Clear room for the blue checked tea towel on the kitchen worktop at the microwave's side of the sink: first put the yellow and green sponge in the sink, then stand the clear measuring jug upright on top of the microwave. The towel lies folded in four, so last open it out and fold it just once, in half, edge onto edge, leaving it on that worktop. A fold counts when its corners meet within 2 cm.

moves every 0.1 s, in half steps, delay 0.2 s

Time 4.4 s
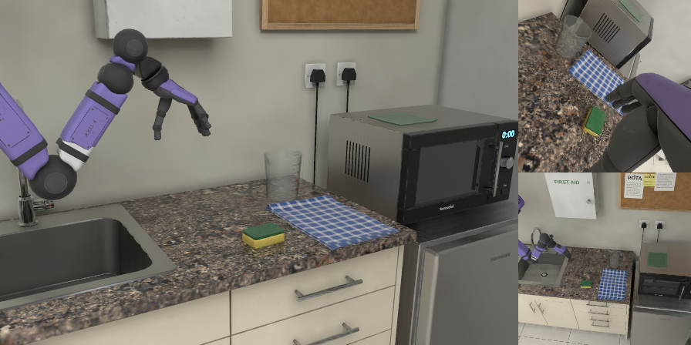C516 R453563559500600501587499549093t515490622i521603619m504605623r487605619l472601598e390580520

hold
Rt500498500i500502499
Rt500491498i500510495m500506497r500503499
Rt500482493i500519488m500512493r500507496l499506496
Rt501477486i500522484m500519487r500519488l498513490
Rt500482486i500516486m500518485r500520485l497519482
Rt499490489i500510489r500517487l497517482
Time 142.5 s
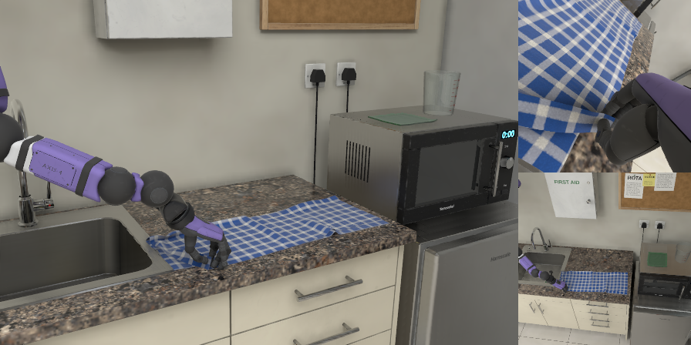C516 R471631522501600500585499552000t519551611i521563621m504564620r487574620l472576608e372554500

R503500503t496474510i501506501m500507502r500502500l500501500
Rt497476509i501506502m500504502r500499500l500499500
Rt499487505i501506502m500503502
R502502501t500499502i500502501m500499502r500495500l500497500
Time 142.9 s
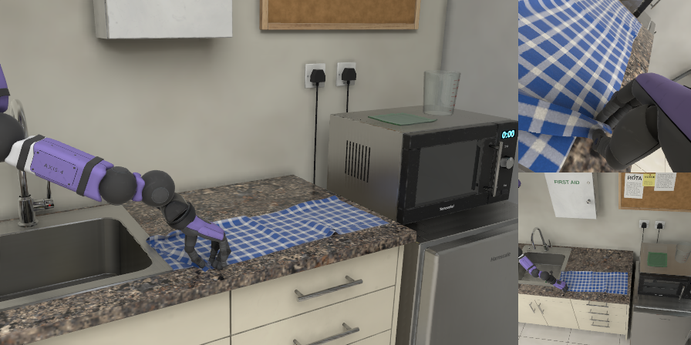C516 R472631523501600500585499552018t516534619i521566622m504568621r487571620l472573608e373554500

Rt501508499i500495499m500499500r500494500l500494500
R501504502t502524491i499485497m500494498r500494500l500494500
Rt505537481i499477493m500489496l500494500
R501500502t505534479i499478492m500488495
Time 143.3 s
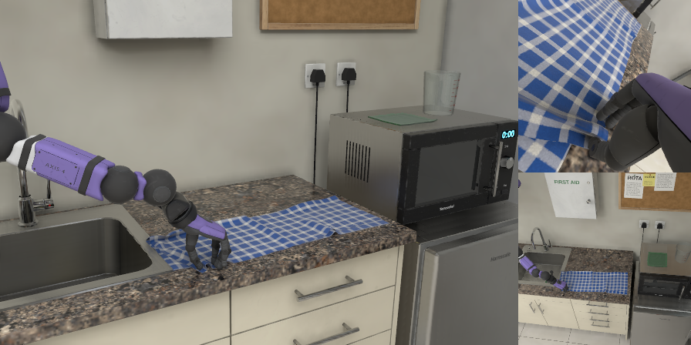C516 R472631523501600500585499552020t516532621i521567623m504567623r487565620l472568608e373554500

R502498501t504524485r500498500
R504498501i499481493m501493497r500498500l500498500
R504498501t504523485i499480493m501493498r500497500
R504498501t504523485i499478493m501492498r500497500l500497500
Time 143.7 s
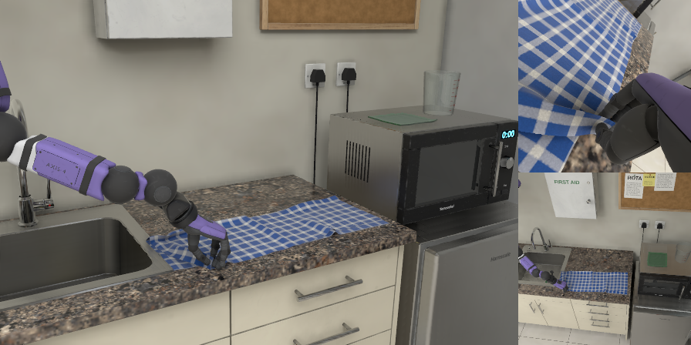C516 R473631523501600500585499552000t517548616i521561622m504561620r488562620l472563608e374554500

R502498501t504524484i499477492m500491497
Rt504525483i498477491m500490496r500497500l501497500
Rt504527482i497476490m500489496r500497500l501497500
Rl500497500
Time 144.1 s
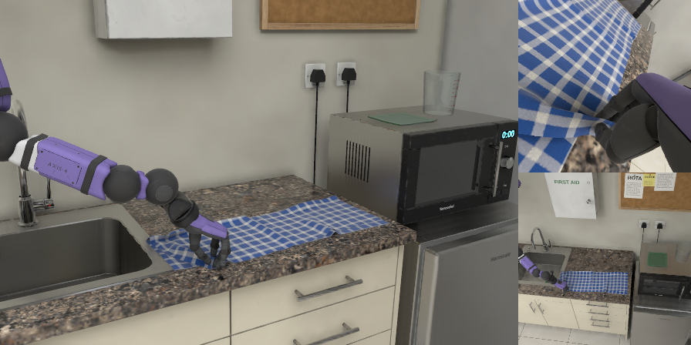C516 R473631523501600500585499552000t517548616i522561622m504560621r488559620l472561608e374554500

hold
hold
R498480506
R497460510499500502500
R493450517498498501500
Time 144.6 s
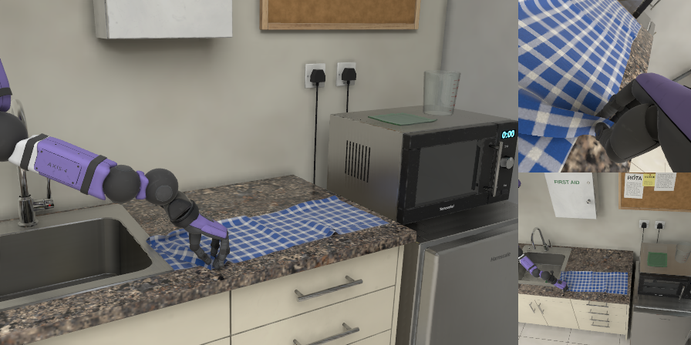C516 R473631523501600500585499552000t517548616i523561622m503559622r488556620l472557608e374554500

R492454520497496503500
R489458528496494505500
R491462529498496506500
R494476521499498504500
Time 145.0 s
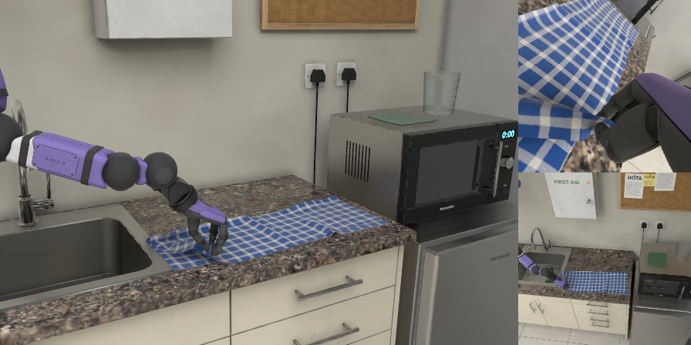C516 R472622526499600499585501553000t517548616i523561622m503559622r488556620l472557608e371554501

hold
hold
hold
R500500500
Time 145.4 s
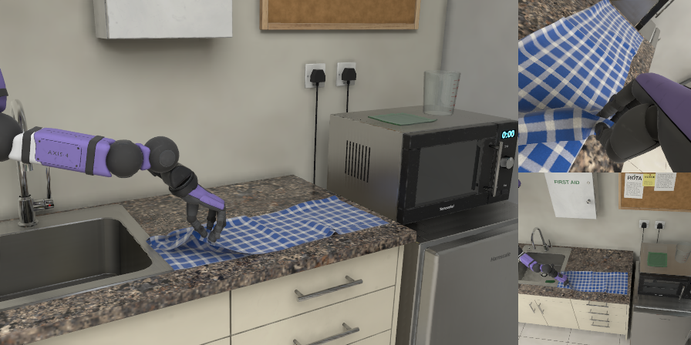C516 R470617530497600498584504555000t517548616i523561622m503559622r488556620l472557608e371554502

hold
R493486515499498498500
R481464542496498493500
R472444565493498488500
R468438572495498488500
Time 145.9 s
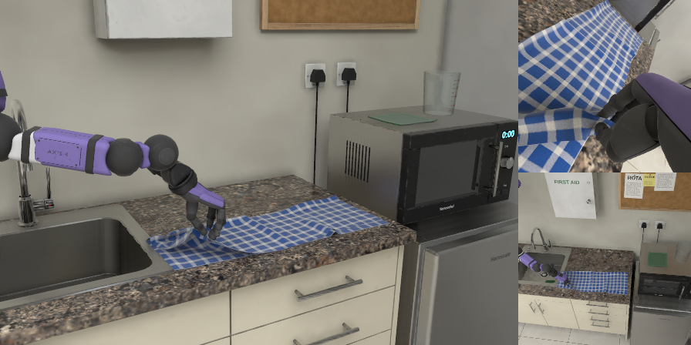C516 R470615532498600497583503555000t517548616i523561622m503559622r488556620l472557608e371554502

R470438570497498489500
R470442572500498492500
R467448576501496496500
R466454578501496498500
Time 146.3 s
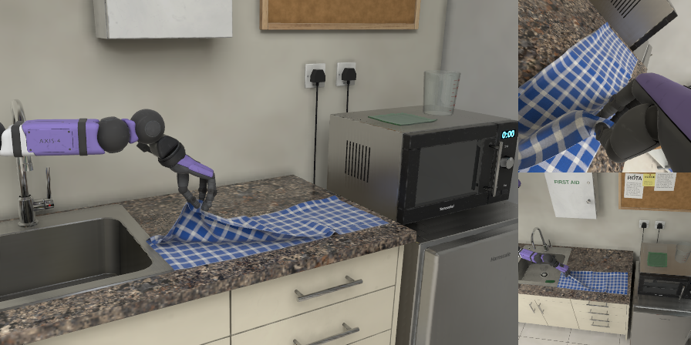C516 R464602547506600494583498556000t517548617i523561622m503559622r488556620l472557608e362555503

R463462583502496501500
R460470586503496503500
R458478583505496506500
R456486585503496509500
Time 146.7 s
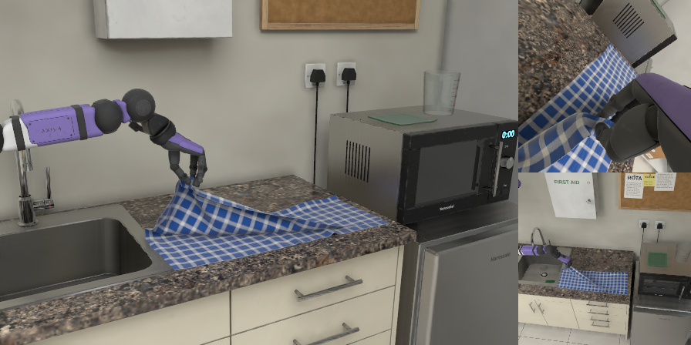C516 R456593563507600496581497558000t517548617i523561622m503559622r488556620l472557608e361555504

R456492585501496511500
R455498587500498513500
R461502568499498510500
R479500535
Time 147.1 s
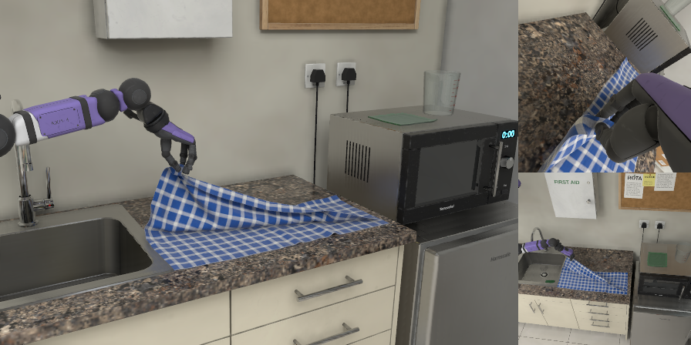C516 R447591581501600498580501560000t517548617i523561622m503559622r488556620l472557608e364555509

hold
R501500498
hold
hold
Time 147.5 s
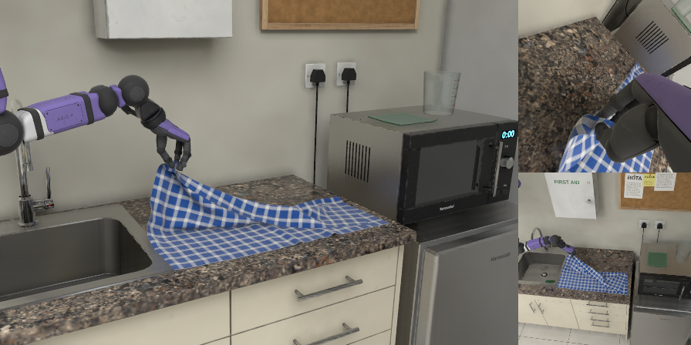C516 R443591587497600497579504561000t517548616i523561622m503559622r488556620l472557608e366554513

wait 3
R498500499 B501500500
R497500497 B502500500
R493500496 B504500500
R491500495 B505500500
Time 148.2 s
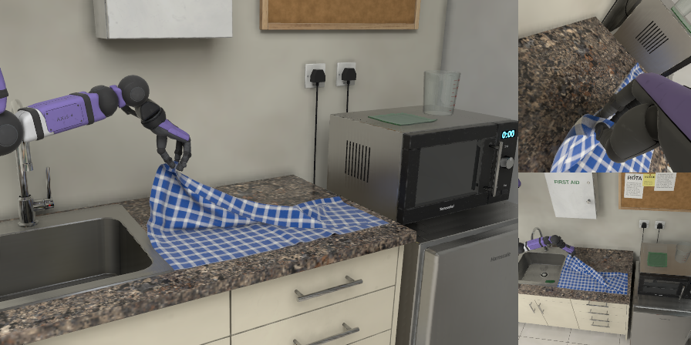C516 R443591587497600498579504561000t517548616i523561622m503559622r488556620l472557608e366554513

R489500495 B507500500
R486500492 B508500500
R484500489 B509500500
R482500490 B510500500
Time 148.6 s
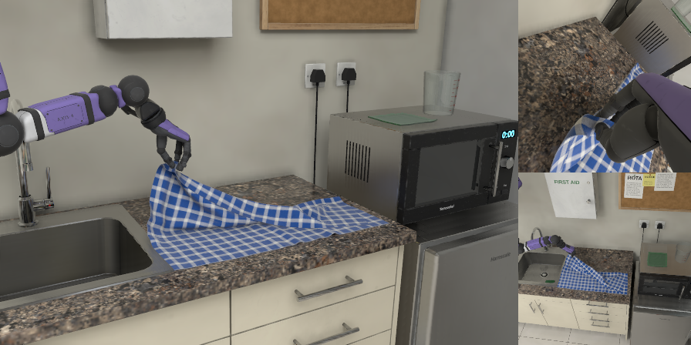C516 R443591587497600498579504561000t517548616i523561622m503559622r488556620l472557608e367554513

R481500488 B512500500
R476500489 B513500500
R477500487 B514500500
R473500486 B515500500
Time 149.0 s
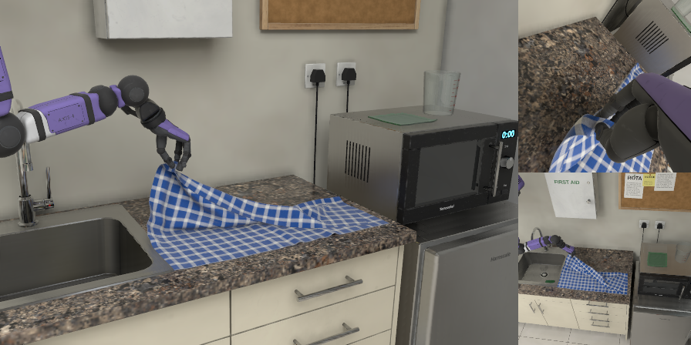C516 R443591587498600498579503561000t517548616i523561622m503559622r488556620l472557608e368555512

R474498484 B516499500
R472500483 B516499500
R472502481 B517500500
R471500485 B517500500
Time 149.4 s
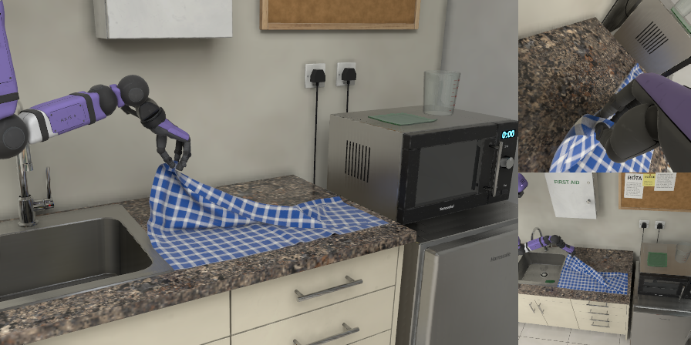C516 R443591587497600498579503561000t517548616i523561622m503559622r488556620l472557608e369555512

R472500483 B518500500
R470500483 B518500500
R467500484 B518500500
R470500483 B518499500
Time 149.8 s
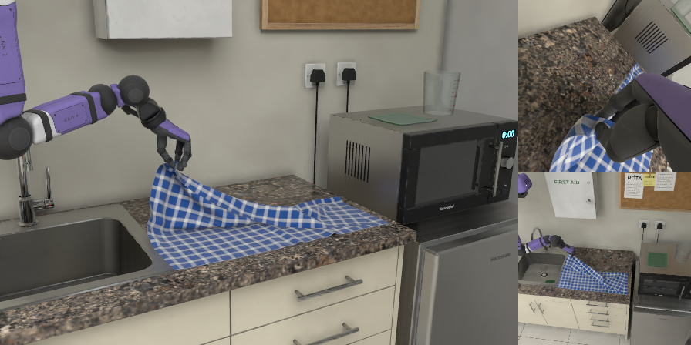C516 R443591587497600498579503561000t517548616i523561622m503559622r488556620l472557608e372555511

R469500484 B518499501
R472500481 B517500501
R470500483 B516500500
R474500484 B516500500
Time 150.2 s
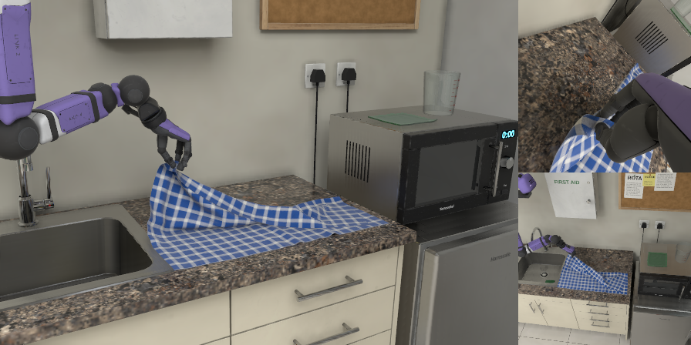C516 R444591588497600498579503561000t517548616i523561622m503559622r488556620l472557608e376555509

R475500484 B516500500
R474500488 B515500500
R477502485 B514499500
R479502487 B513500500
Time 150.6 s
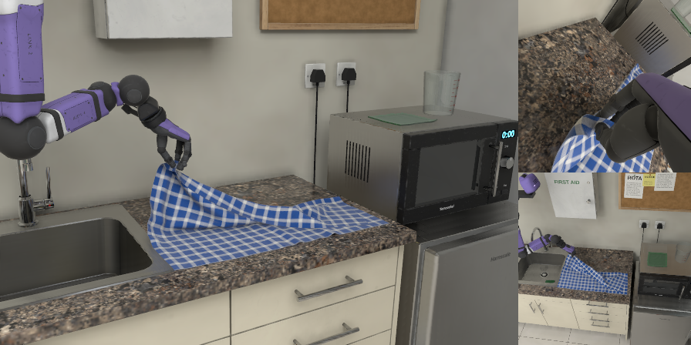C516 R444591588497600498579503561000t517548616i523561622m503559622r488556620l472557608e380555508

R481500488 B511500500
R481498492 B510500500
R484500489 B509500500
R487500494 B508500500
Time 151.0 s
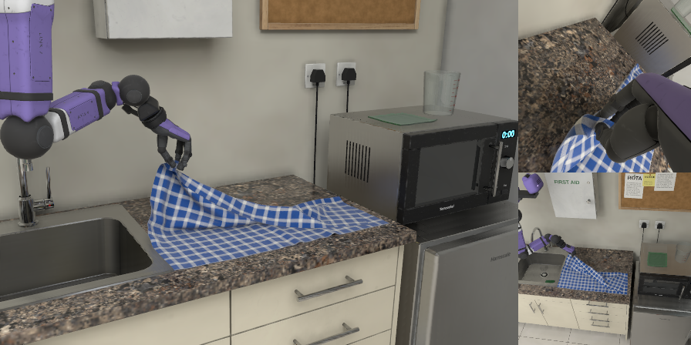C516 R444591588497600498579503561000t517548616i523561622m503559622r488556620l472557608e384554507

R490500493 B506499500
R491500495 B505500500
R494500498 B504500500
hold
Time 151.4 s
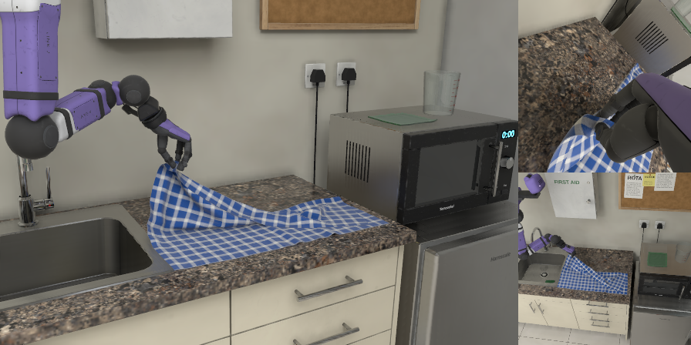C516 R444591587497600498579503561000t517548616i523561622m503559622r488556620l472557608e387554506

hold
hold
hold
hold
